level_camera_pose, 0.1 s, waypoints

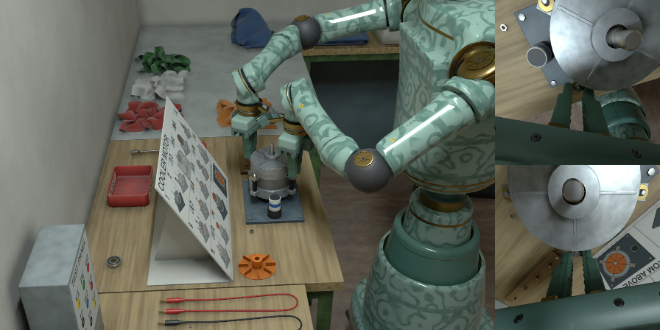R 0 833 1389, 1 100 -1, -49 0 -87, 14. L 114 831 1292, -1 100 1, 49 0 87, 14. Base. Camera 946, 0 53 85, 100 1 0
R500708597501600499451500413014 L528708573499600501549500587014 B500500500

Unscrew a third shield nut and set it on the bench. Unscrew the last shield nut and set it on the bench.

R501708598501600499407501463014 L528708572499600501593500536014
